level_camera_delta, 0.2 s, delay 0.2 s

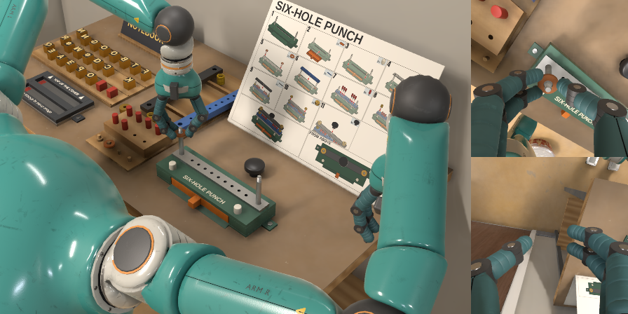R 230 696 665, 0 100 0, -86 0 51, 40, tips 0 -29 146, 12 28 146, -12 28 146. L -106 806 1065, 0 100 0, 99 0 -13, 15, tips 0 17 146, 12 -15 147, -12 -15 147. Base. Camera 909, 0 64 77, 100 -1 0

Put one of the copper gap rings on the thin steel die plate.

R500500500500500500501t500500500i500500500m500500500 L500502501500500500485t500494498i500504499m500504499 B500500500
